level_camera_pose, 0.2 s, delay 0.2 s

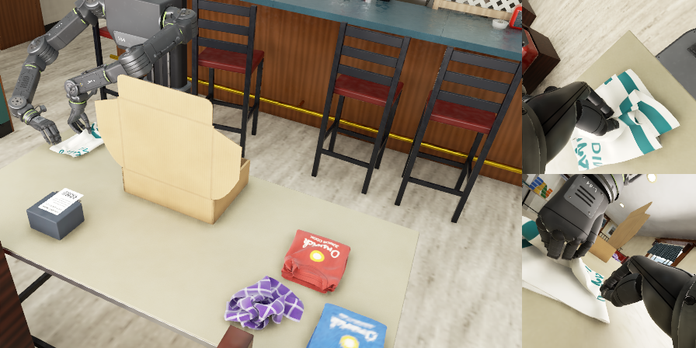R -706 995 1535, 51 83 -22, 68 -54 -49, 0, tips 12 36 103, 18 41 105, 4 39 104, -10 40 102, -23 41 92. L -619 997 1617, 51 83 -22, 80 -55 -24, 0, tips 11 -28 105, 15 -40 105, 3 -40 106, -11 -39 103, -23 -40 92. Base. Camera 1031, 5 58 82, 100 -9 0
R323749634551583478568446451000t500500500i500500500m500500500r500500500l500500500 L345749654551583478580445476000t500500500i500500500m500500500r500500500l500500500 B500500500

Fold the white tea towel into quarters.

R323750634551583478568445451000t500499500i499499500m499502501r500502500l500503500 L345750654551583477580444476000t503479492i501510496m501506497l500499500
